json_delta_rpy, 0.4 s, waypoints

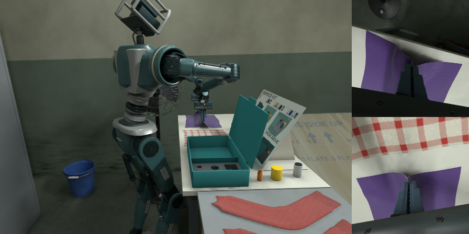R 420 -50 873, 0 2 -100, -82 57 2, 2. L 578 155 870, 0 -1 -100, 82 -57 0, 2. Base. Camera -571 -1071 1309, 58 76 -28, 79 -61 -3

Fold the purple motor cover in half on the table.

{"right": {"position": {"x": -17.6, "y": 11.5, "z": 76.1}, "rotation": {"roll": -0.1, "pitch": 0.1, "yaw": 0.0}, "grip": 0.03}, "left": {"position": {"x": -17.8, "y": 12.5, "z": 76.9}, "rotation": {"roll": 0.0, "pitch": 0.2, "yaw": 0.0}, "grip": 0.03}, "base": {"forward": -0.1, "left": -0.1, "turn_left": 0.0}}
